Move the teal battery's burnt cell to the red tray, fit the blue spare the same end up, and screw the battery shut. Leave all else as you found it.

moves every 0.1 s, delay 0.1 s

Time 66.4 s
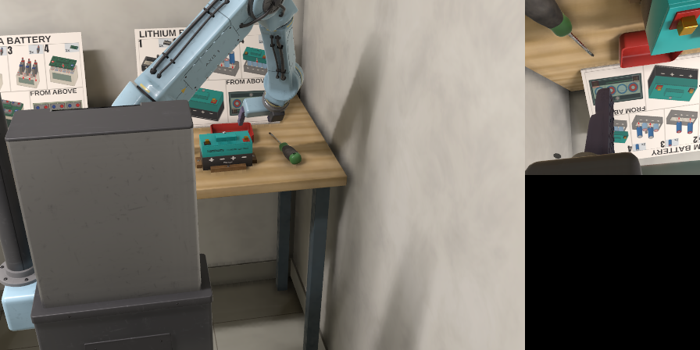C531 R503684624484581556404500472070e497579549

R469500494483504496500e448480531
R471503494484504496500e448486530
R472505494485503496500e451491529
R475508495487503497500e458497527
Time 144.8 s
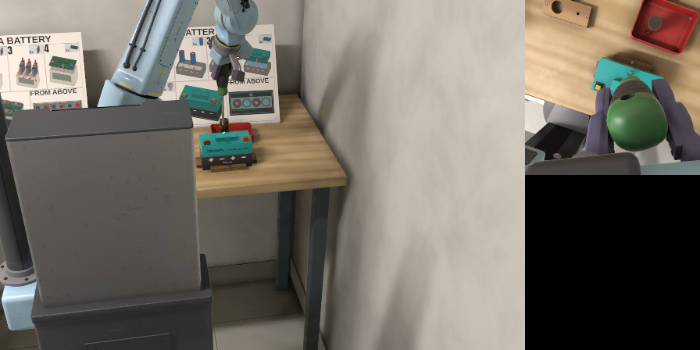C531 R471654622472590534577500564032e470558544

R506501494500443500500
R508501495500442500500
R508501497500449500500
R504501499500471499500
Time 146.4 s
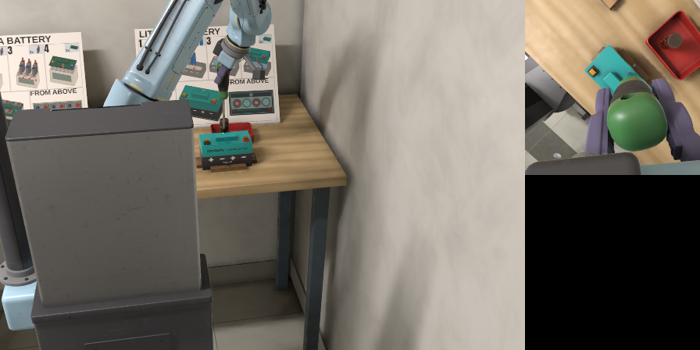C531 R472657621461589521547500588032e481565547

R496500507499553501500
R498500506499544501500
R499500505499535501500
R499500504499532501500
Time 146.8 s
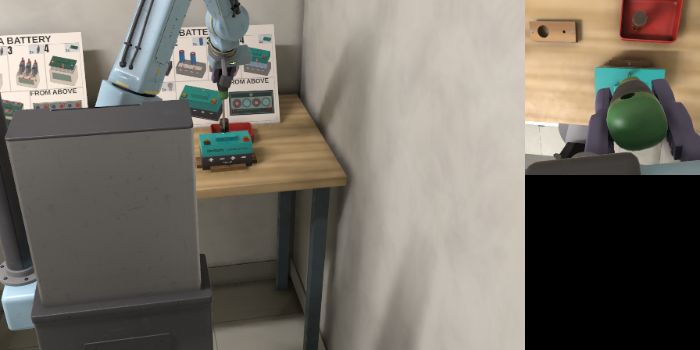C531 R471657624485589543594500535032e466557544

R499500504499530501500
R499500504499527501500
R500501503499525501500e473499511
R500501503499524501500
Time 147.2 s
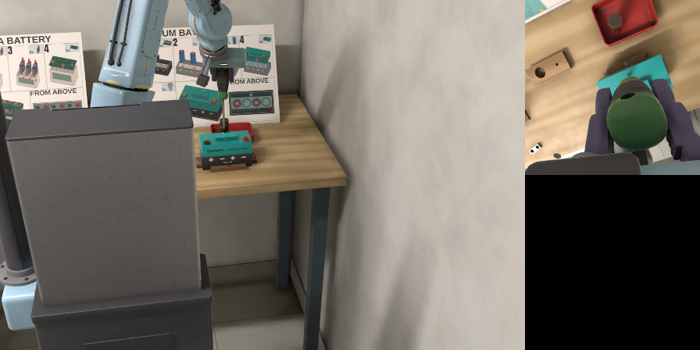C531 R471657626504589545600499492032e452554548

R500501503499524502500e474501512
R500501503499524502500
R500501503500525502500e473504513
R500501503500525502500
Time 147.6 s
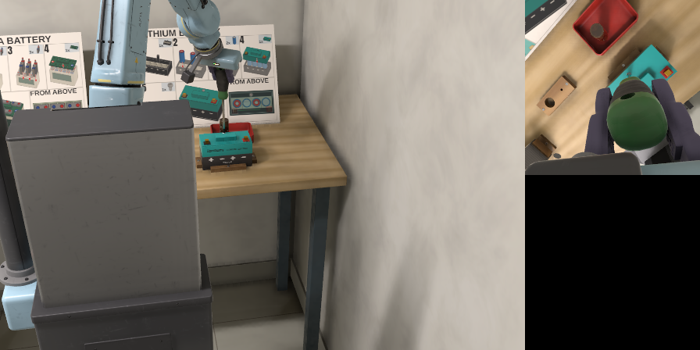C531 R473657627518589542592500461032e440554553

R501501503500525502500e477506514
R501501503500525502500
R502501502500529502500
R502502502500535501500e468516521
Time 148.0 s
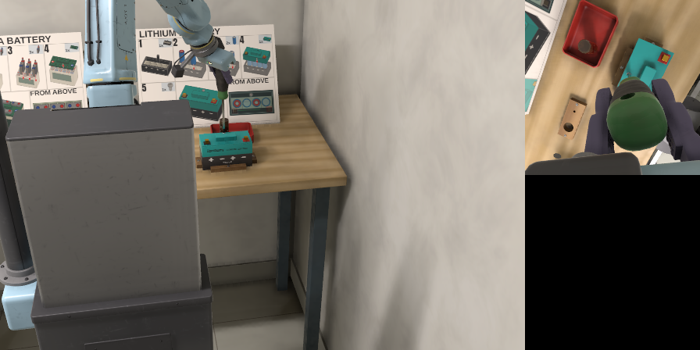C531 R474657628532589532571500430032e428557559

R502502502500537501500
R505502500501544502500
R507502499501553502500
R507502497501558501500
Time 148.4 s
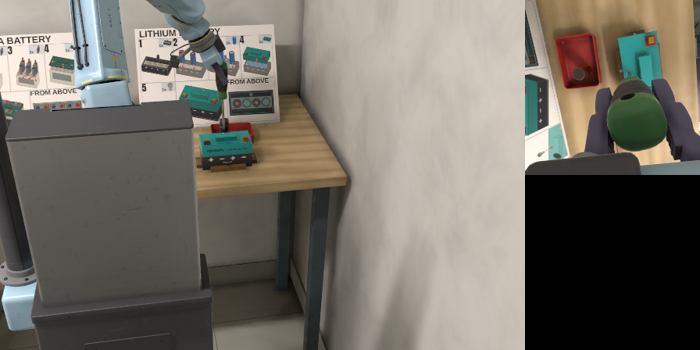C531 R476656628544589505511500401032e414565569

R506503496500558500500
R506503494501558500500
R505503492500558500500
R503503491500557499500
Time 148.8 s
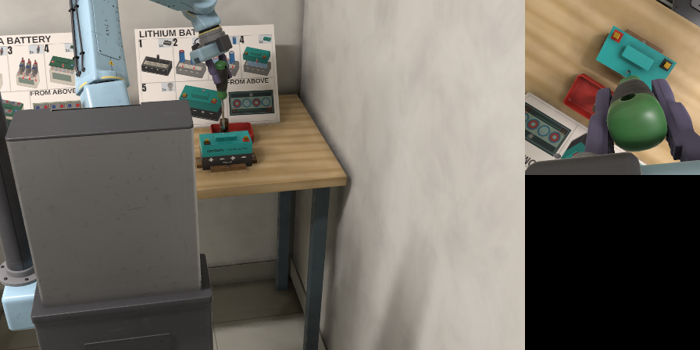C531 R479656626532590469430500428032e409581584

R501503491500556499500
R500503494499538499500
R500503497499516499500
hold
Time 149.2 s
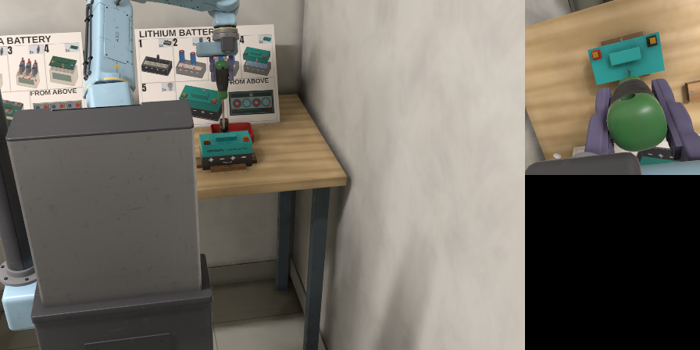C531 R479656624506590456401500487032e417590593

hold
R500498499500499500500
R500493500500495500500
R500492503500475500500
